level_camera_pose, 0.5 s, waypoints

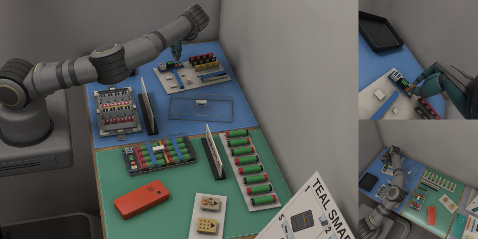R -2 989 1441, 0 100 0, -41 0 91, 0, tips 12 29 105, 14 47 106, 6 37 55. Base. Camera 1043, 1 66 75, 100 -1 0
R499747610500600500459500591000t500500500i500500500m500500500 B500500500

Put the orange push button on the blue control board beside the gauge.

R499751611500600500459500591000t501508498i500492498
